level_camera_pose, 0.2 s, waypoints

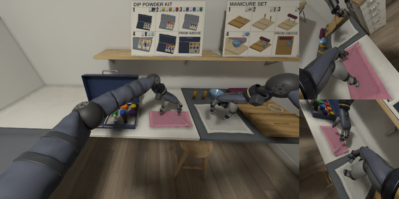R 324 344 352, 0 100 0, -54 0 84, 30, tips 15 24 124, 24 69 126, 7 69 126, -10 40 66, -21 39 59. L 119 426 456, -1 100 0, -100 -1 -4, 96, tips 15 11 123, 21 -104 125, 4 -106 125, -12 -105 122, -28 -102 104. Base. Head -4 36. Camera 497, 0 59 81, 100 0 0
R581586338500600500446500584030t500500500i500500500m500500500r500500500l500500500 L530606364499600500400499496096t500500500i500500500m500500500r500500500l500500500 B500500500 E500500

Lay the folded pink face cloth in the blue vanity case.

Rm500501500r500500499 L530608364499600500400499497091t500492502i500506501m500504500r500503500l500501500
